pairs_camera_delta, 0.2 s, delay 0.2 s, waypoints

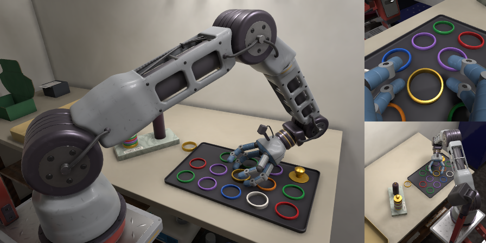R 174 149 791, -81 58 7, -21 -41 88, 63, tips 18 -39 146, 18 40 146, -18 40 146, -18 -40 146. Base. Camera 524, -7 -90 -44

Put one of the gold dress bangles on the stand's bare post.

position x=+1 y=+1 z=+0 rotation rx=+0.0 ry=-0.3 rz=-0.5 grip=-14 thumb thumb_x=+0 thumb_y=+8 thumb_z=+0 index index_x=+0 index_y=-8 index_z=+0 middle middle_x=+0 middle_y=-7 middle_z=+0 ring ring_x=+0 ring_y=+7 ring_z=+0 | base forward=+0 left=+0 turn_left=+0.0
